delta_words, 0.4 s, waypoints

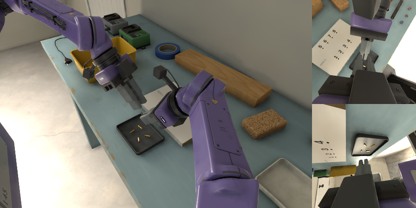R -43 444 443, -63 69 36, -50 0 -87, 4. L -64 396 455, 50 81 -29, -51 0 -86, 14. Camera 1332, -3 66 75, 100 4 0

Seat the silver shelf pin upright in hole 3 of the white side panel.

R right 0 tipaway 0 close 4 L right 7 down 23 near 4 tipaway 1 tipleft 2
